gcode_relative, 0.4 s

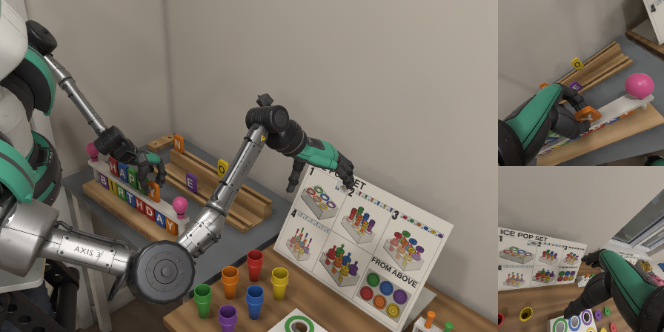R 622 -51 402, 13 11 -99, 99 -4 12, 96, tips 15 -12 123, 21 106 124, 4 106 125, -13 107 122, -28 104 102. L 294 359 161, 3 0 -100, -80 -60 -2, 25, tips 15 -27 125, 24 -67 125, 6 -67 125, -10 -40 65, -22 -39 57. Base. Camera 253 -845 993, 22 81 -54, 97 -25 2

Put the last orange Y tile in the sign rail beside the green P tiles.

T2 G91 G1 X1.0 Y0.6 Z32.1 A0.0 B0.0 C0.0 S28.5
T2 M100 (thumb) -0.2 3.3 0.0
T2 M100 (index) 0.0 -2.9 0.0
T2 M100 (middle) 0.0 -2.9 0.0
T2 M100 (little) -0.2 0.2 1.0
